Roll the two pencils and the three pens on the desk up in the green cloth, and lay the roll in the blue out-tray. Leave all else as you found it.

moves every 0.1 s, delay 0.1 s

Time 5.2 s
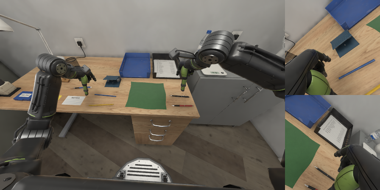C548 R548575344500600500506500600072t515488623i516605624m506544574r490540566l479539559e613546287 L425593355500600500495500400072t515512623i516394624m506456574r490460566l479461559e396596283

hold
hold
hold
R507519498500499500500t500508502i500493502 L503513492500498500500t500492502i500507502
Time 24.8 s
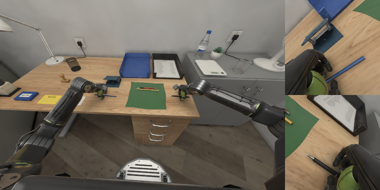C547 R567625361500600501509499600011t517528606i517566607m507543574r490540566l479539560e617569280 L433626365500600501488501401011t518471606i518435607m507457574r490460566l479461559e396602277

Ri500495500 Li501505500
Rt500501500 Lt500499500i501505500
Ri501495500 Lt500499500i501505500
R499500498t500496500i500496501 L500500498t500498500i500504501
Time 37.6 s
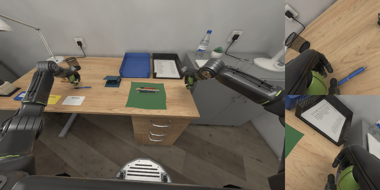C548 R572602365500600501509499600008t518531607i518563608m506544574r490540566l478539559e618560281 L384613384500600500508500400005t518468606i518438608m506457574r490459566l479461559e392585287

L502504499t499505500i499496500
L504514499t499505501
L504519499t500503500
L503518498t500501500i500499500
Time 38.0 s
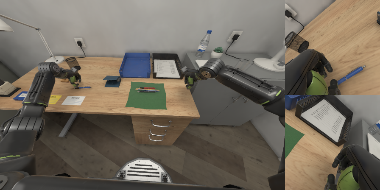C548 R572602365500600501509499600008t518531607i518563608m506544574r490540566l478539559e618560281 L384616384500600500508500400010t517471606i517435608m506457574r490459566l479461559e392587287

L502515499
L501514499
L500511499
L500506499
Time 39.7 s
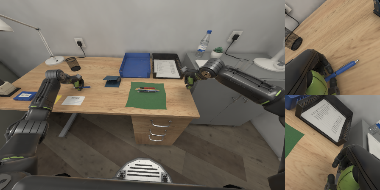C548 R572602365500600501509499600008t518531607i518563608m506544574r490540566l478539559e618560281 L385626384500600501508501400001t517465606i518442607m506457574r490459566l479461559e393590285

Lt500501500i500499500
L500501498t501499498i501502498m500500498r500500498l500500499
Lt501498498m500500497r500500497l500500497
Li500504499m500500497
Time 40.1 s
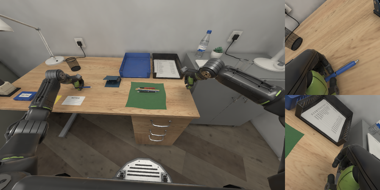C548 R572602365500600501509499600008t518531607i518563608m506544574r490540566l478539559e618560281 L385626384500600500508500400001t517465606i519443607m506457574r490459566l479461559e393590285

Lt500497499i500503500m500500497r500500497
Lm500500497r500500497l501499498
Lm500500497l501499498
Lt500497499i500503499m500500497r500500497l501499498
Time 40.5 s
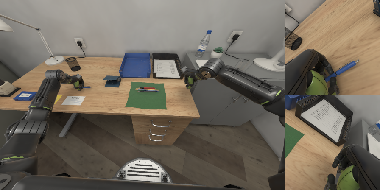C548 R572602365500600501509499600008t518531607i518563608m506544574r490540566l478539559e618560281 L385626384500600500508500400000t518465606i519444607m506456570r490459562l479460556e393590285

L500498498m500500497l500500498
L501492498
L503482499t500496499m500499498r499499498l500499498
L509465499
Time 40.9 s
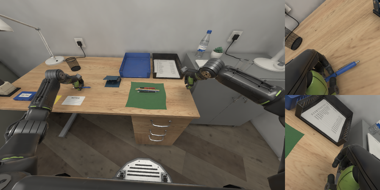C548 R572603365500600501509499600008t518531607i518563608m506544574r490540566l478539559e618560281 L385625383500600500508500400000t517465606i519444607m506456566r490459559l479460553e393590285

L516454498
L524456497
L532468496501501500500
L542482495501502500500
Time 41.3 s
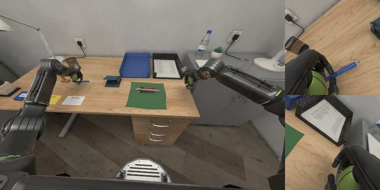C548 R572602365500600501509499600008t518531607i518563608m506544574r490540566l478539559e618560281 L393607383500600500508501400000t517464606i519444608m506455565r490459558l479459552e393586288

L550492494501503500500
L553498493502503500500
L554499493502503500500
L554499494502503499500
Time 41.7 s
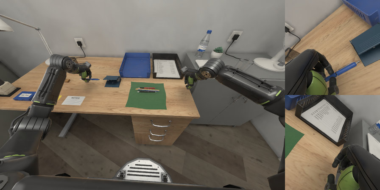C548 R572603365500600501509499600008t518531607i518563608m506544574r490540566l478539559e618560281 L415604380499600503504503400000t517464606i519444608m506455565r490459558l479459552e397591289

L554499494502503499500
L554500494502503500500
L554500494502503500500
L553499494502503500500
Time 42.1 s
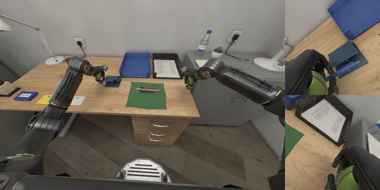C548 R572603365500600501509499600008t518531607i518563608m506544574r490540566l478539559e618560281 L435604379500600506500506400000t517464606i519444608m506455565r490459558l479459552e404594292

L553498493502503500500
L553498494502503499500
L553499494502503499500
L553500494503503500500
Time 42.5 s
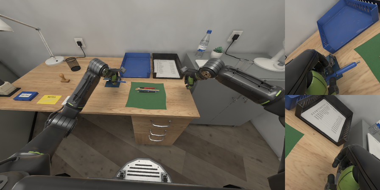C548 R572603365500600501509499600008t518531607i518563608m506544574r490540566l478539559e618560281 L459604376500600509496509400000t517464606i519444608m506455565r490459558l479459552e415597297

L552500493503502500500
L551502493502502500500e530501509
L550507494502503500500e529501507
L547516495
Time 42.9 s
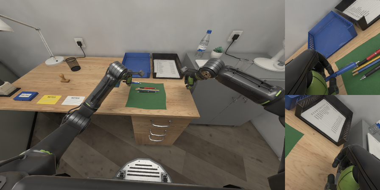C548 R572603364500600501509499600008t518531607i518563608m506544574r490540566l478539559e618560281 L482605374501599513492513401000t517464606i519444608m506455565r490459558l479459552e428599301

L544523495
L540528495500500499500
L535529496
L521525497
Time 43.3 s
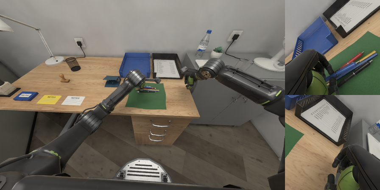C548 R572603364500600501509499600008t518531607i518563608m506544574r490540566l478539559e617560281 L502614372501599514491514401000t517464606i519444608m506455565r490459558l479459552e441602301

L508518498
L500510499
hold
hold
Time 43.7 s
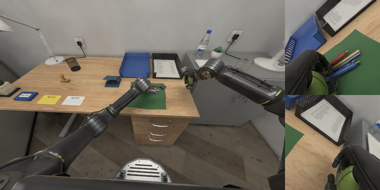C548 R572603364500600501509499600008t518531607i518563608m506544574r490540566l478539559e617560281 L508623371501599514490514401000t517464606i519444608m506455565r490459558l479459552e445604299

hold
hold
hold
L498498499
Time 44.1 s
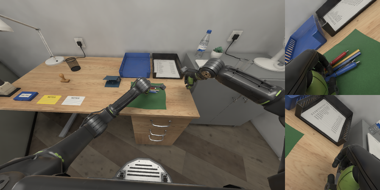C548 R572603365500600501509499600008t518531607i518563608m506544574r490540566l478539559e617560281 L508623371501599514491514401000t517464606i519444608m506455565r490459558l479459552e445604299

hold
L498499500
hold
hold
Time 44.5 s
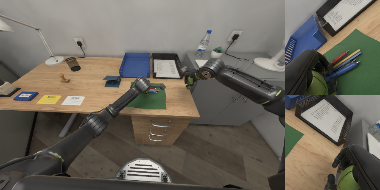C548 R572603365500600501509499600008t518531607i518563608m506544574r490540566l478539559e617560281 L507623372501599514491514401000t517464606i519444608m506455565r490459558l479459552e445604299

Lt501497499i501504498m500500499r500499499
Lt500499499i500502499
Lt500501500i500499500m500500501r500501500
Lt500502500i500497500m500500501r500501501
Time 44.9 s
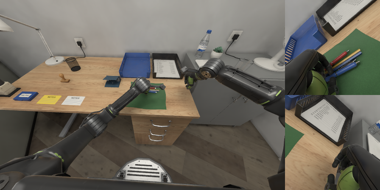C548 R572603365500600501509499600008t518531607i518563608m506544574r490540566l478539559e617560281 L507623372501599514491514401000t517464606i519444608m506455565r490458557l479459552e445604299

Lt500504501i499495500
Lt500504500
Lt500502500i499496500m500500502r500500501l500501501
Lm500501505r500500503
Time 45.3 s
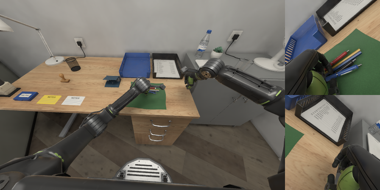C548 R572603365500600501509499600008t518531607i518563608m506544574r490540566l478539559e617560281 L507623372501599514491514401006t517468607i518440608m506455566r490459558l479459552e445604299

Lm500500505r500500504l500502505
L498494500t500501500m500501505r500500504
L497486501m500500502r500499503
L488483511498500500500m500500502r500500502l500500503
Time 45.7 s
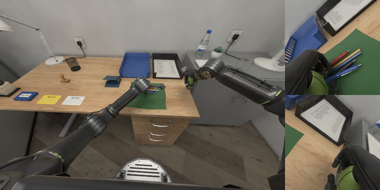C548 R572603365500600501509499600008t518531607i518563608m506544574r490540566l478539559e617560281 L507622372501599514491514401007t517468606i518437608m506456571r490459562l478461556e444604299

L475485524496500499500m500500502r500500502
L466487533495500499500
L464488535494500499500m500500502l501500501
L464488536494500499500r500501501
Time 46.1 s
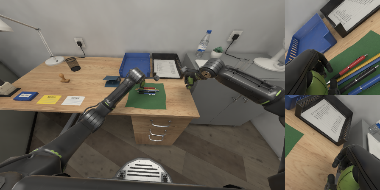C548 R572603365500600501509499600008t518531607i518563608m506544574r490540566l478539559e617560281 L498616381502600509491509401008t517469606i518437608m506457573r490459565l478461559e442598304

L464487536495500499500
L473490526496500499500
L487495510
hold
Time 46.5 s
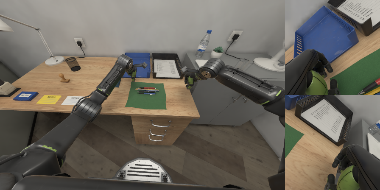C548 R572603364500600501509499600008t518531607i518563608m506544574r490540566l478539559e618560280 L484612395503600500491500400008t517469606i518437608m506457574r490460566l479461559e440588310

hold
hold
hold
hold
hold
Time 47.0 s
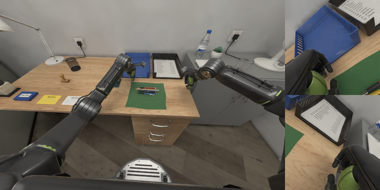C548 R572603364500600501509499600008t518531607i518563608m506544574r490540566l478539559e618560280 L484611395503600500491500400008t517469606i518437608m506457574r490460566l479461559e440588310

L500500499
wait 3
Lt501501502i500498503m500500501
Lt501508509i499489512m499499512
Lt501522517i500474517m498488534
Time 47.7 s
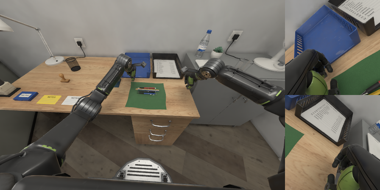C548 R572603364500600501509499600008t518531607i518563608m506544574r490540566l478539559e618560280 L484612395503600500491500400009t517470608i518436610m506457575r490460566l479461559e440588310

Lt500535515i504464513m499459547
Lt500533508m501445537
Lt498521501i506487500m502451517
Lt497509498i504495498m501472502
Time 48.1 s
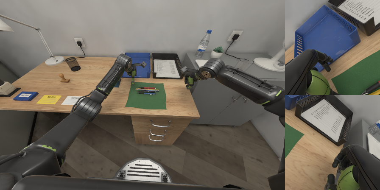C548 R572603364500600501509499600008t518531607i518563608m506544574r490540566l478539559e618560280 L484612395503600500491500400087t518507625i521398625m505412625r490460566l479461559e440588310

Lm500488499
Li501497499
Rt500499501i500502503m500500501
Rt500491510i499511512m500501512 Lt500501500
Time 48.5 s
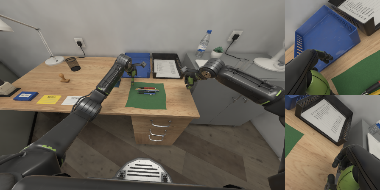C548 R572603364500600501509499600008t518531607i518563608m506544574r490540566l478539559e618560280 L484612395503600500491500400096t515511623i524394624m506394625r490460566l479461559e440588310

Rt500478517i500526517m499516537
Rt499466515i504536512m499546547
Rt498469507m501559536
Rt499479500i506516499m501540515
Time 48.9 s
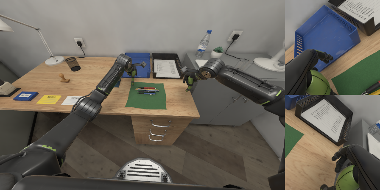C548 R572603364500600501509499600064t517504624i519596626m505570619r490540566l478539559e618560280 L484612395503600500491500400096t515512623i524394624m506394625r490460566l479461559e440588310

Rt499491499m501521501
Rt499495499m500509500
Ri501501500
hold
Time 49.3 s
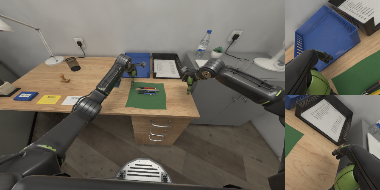C548 R572603364500600501509499600096t515489623i524605624m506604625r490540566l478539559e618560280 L484612395503600500491500400096t515512623i524394624m506394625r490460566l479461559e440588310

hold
hold
hold
R485499509t500516501i500489501m500489499 Lt500489501i500515501m500512500
R471499519500500501500
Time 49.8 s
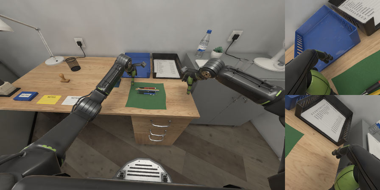C548 R570603366500600501509499600096t515491624i524603625m506604626r490540566l478539559e616560283 L484612395503600500491500400096t515510624i524398625m506396625r490460566l479461559e440588310

R465499524t500514500i500487500m500489499 L498499500t500487501i500513500m500512500
R466498524500500501500t500512500i500489500m500488500 Lt500488500i500511500m500512500
R468499522500500502500t500514500i500488500m500487500e473498524 Lt500487500i500512500m500512500
R469500520501500502500t500514500i500488500m500488500 L500498499t500488500i500512500m500512500
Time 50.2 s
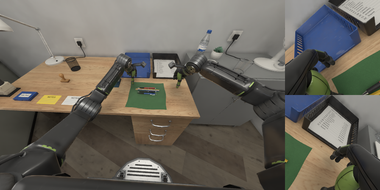C548 R557603375498600500509500600066t515508624i524588625m506589625r490540566l478539559e607561292 L484612395503600500491500400068t515495624i524414625m506411625r490460566l479461559e440588310

R472503518t500512500i500489500m500488500 Lt500488500i500512500m500512500
R476507516t500509500i500488500m500488500 Lt500489500i500512500m500512500
R479510514t500508500i500488500m500489500 Lt500490500i500511500m500512500
R481512512t500504500i500496500m500492500 Lt500491500i500506500m500510500
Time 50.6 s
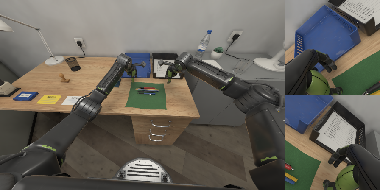C548 R545606384496600500509500600033t515524624i524571626m506572625r490540566l478539559e594562301 L484612395503600500491500400035t515480624i524431625m506428625r490460566l479461559e440588310

R482513512t500503500i500498500m500499500r500500499 Lt500495500i500503500m500505500
R484512511t500502500i500496500m500497500r500500501 Lt500496500m500503500
R490507505i500497500m500499500r500499500 Lt500500499i500501500
Rt500506498i499495499m500496499r500500498l501501498 Lt500495499i499503499m500503499r500500499l500500499
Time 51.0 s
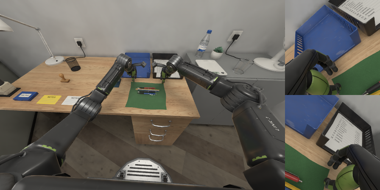C548 R538611389497600500509500600026t515527624i524567626m506568625r490540566l478539559e586565305 L484612395503600500491500400025t515474624i524434625m506434625r490460566l479461559e440587310

Rt500501500i500498500m501500500r500501500l501500500 L500498499t501500500i500501500m501500500r500500501l500500501
R501499499t500505499i500497499m500498500r500501499l500500499 Lt500496500i500502500m500502500r500500499l500500499
Rt500498500i500501500m500501500r500500501l500500501 Lt500494499i500502499m500502499r500500497l500500498
Rt500504499i500498499m500497499r500500499l500500499 Lt500499500i500499500m500499500r500500501l501500500
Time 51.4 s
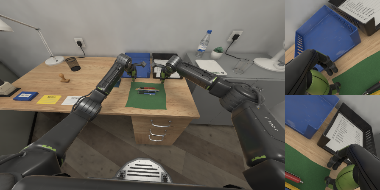C548 R538611389497600501509500600020t515530624i524564625m506567625r490541565l479539558e586565305 L484611395503600500491500400021t515472624i524436625m506435625r490460565l479461559e440587310

R499504499t500499500i500500501m501500500r500500501l500500501 L500504499m500499500r500500501l500500501
R499514499t500504500i500498500m500498500r500500499l500500499 L500514497t500503501r500500502
R500520498t500504500i500498500r500500497l501500497 L499520496
R500519498t500497501i500502500m500500501r500500501l501500501 L499520498
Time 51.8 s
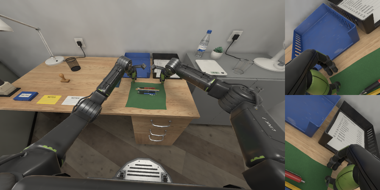C548 R538616389497600501509500600017t515532623i524563625m506565624r490540565l478539558e586566305 L484616395503600500491500400021t515471624i524435625m506435625r490460566l479461559e440589309

R499514499l500500502 L500515499
R499508499r500500502l500500502 L500508499
R499504499r500500501l500500501 L500505499
R499505499
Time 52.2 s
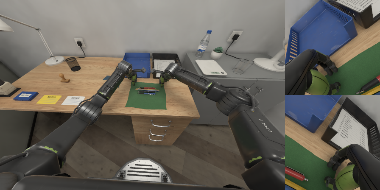C548 R538621389497600501509499600021t515530624i524565625m507565625r490540566l479539559e585570304 L484621395504600500490501400022t515472624i524435625m506435625r490460566l478461560e440592308

hold
L499505499m500499501
Rt500498501
hold
Rt500498501m500501501
Rt500504500i500496500m500496500 Lt501495500i500505500m500504500
hold
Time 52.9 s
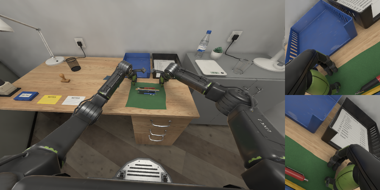C547 R538621390496600501509499600021t515529624i524565625m506565625r490540566l479539560e585570305 L484621396504600500490501400022t515472624i524435625m506435625r490460566l478461560e440592308

R500504498t500505500i500495500m500496500 Li500505500m500505500
Rt501505500i500495500m500496500 Lt500494500i500505500m500504500
Rt501505500i500495500m500496500 L499504500t500494500i500505500m500504500
Rt500506500i500495500m500496500 Lt500494500i500505500m500504500
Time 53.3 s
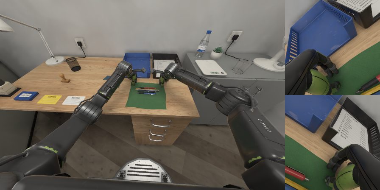C547 R538620390496600501509499600013t515532625i524560625m506560625r490540566l479539560e585570305 L484620395504600500490500400014t515470625i524441625m506440625r490460566l478461560e440592309

R500505500t500506499i500495500m500496500 Lt500493499i500505500m500505500
Rt500507499i500495500m500496500 Lt500492499i500505500m500505500
Rt500507499i500495500m500496500 Lt500492499i500506500m500505500
R501504499i500494500m500496501 Li500506499m500505500
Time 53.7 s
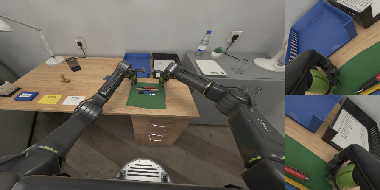C547 R538620390496600501509499600003t515536625i524554626m506555625r490540566l479539560e585570305 L484620395504600500490500400003t515464625i524447626m506446625r490460566l478461560e440592308

Rt500505500i500494499m500496501 L499505499t500494500i500505499m500505500
Rt500506500m500495500 L499505499m500505500
Rt500506500m500495500 Lt501490497i498504498m500504498
Rt500505499m500499499 Lt502477491i496510496m499510495r500500498l501500498
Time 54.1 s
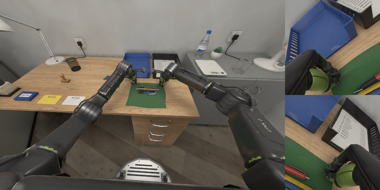C547 R538620390496600501509499600000t515540625i524548625m507550626r490540566l479539560e585570305 L484620396504600500490501400000t515462626i525451625m506450626r490460566l478461560e440592308

Rt501516494i497493497m499493496r500500498l500500499 Lt504466484i494514493m498515491r500500497
Rt503527488i495488495m498488493r500500497l501500497 L499505499t504464483i494516493m498516491l501500497
Rt504534483i494485493m498484491 Lr500500497
Rr500500497l501501497 L499504498i493513494r500500497l501500497
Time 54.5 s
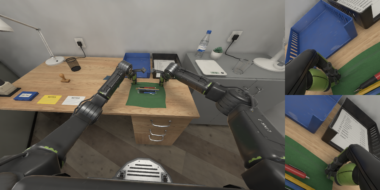C547 R538620390496600501509499600000t515542625i523547625m507550625r490540565l479539558e585570305 L484620396504600500490501400000t515459625i525454624m506450625r490460563l479461557e440592308

Rr500500497l501500497
Lt504467483r500500497l500500498
Ri495488494r500500497l500500498 Ll500500498
Rt505531484l500500498 Lr500499497l500500498
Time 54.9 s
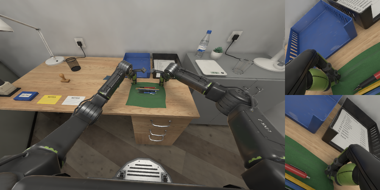C547 R538620390496600501509499600000t514543625i523545624m505549625r490540561l479539555e585570305 L484620395504600500490501400000t515459625i524454624m506451625r490460560l479461555e440592308

Rr500501497 Ll500499498
Rl500501498
Lr500499499
Rr499501498 Ll500499499
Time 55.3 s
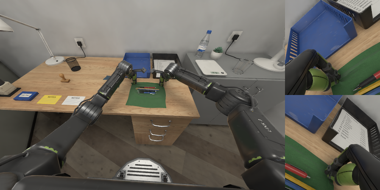C547 R538620390496600501509499600000t514543624i523545624m505549625r491541558l479540552e585570305 L484620395504600501490501400000t515459625i524454624m506451625r490459558l479460552e440592308

Rl500501499 Lr499499499
Lr499499499l500499499
R502500498r500502499l500501499 L498501498l500499499
R502497497 L498498497r500498499
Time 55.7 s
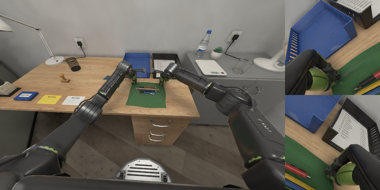C547 R538620390496600501509499600000t514544624i523545624m505548625r490542556l478541551e585570305 L484620395504600500490501400000t515459625i524454624m506451625r490458556l478459551e440592308

R501494498 L498495497
R500491497 L498492497
R500490497 L499490497
R500491497 L499491498
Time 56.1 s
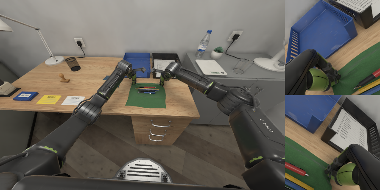C548 R538619388497600501509500600000t514545624i524546624m505547624r490543556l478542551e586569304 L484619394503600500491500400000t515458625i525454624m506451625r490457556l478458551e440592307

hold
hold
hold
hold
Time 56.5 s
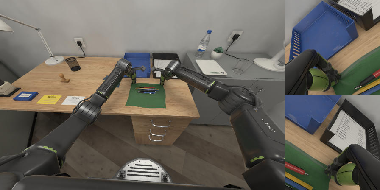C548 R539617388497600501509500600000t514545624i524546624m505547624r490543556l478542551e587568304 L484617394503600500491500400000t515458625i525454624m506451625r490457556l478458550e439591308

R500498499m499487492
hold
R500498499t501498501i500502501m501504501l500500501 L500498498
R499498499i500504501r500498504l501499504
Rr500498506l501498506 L500499499
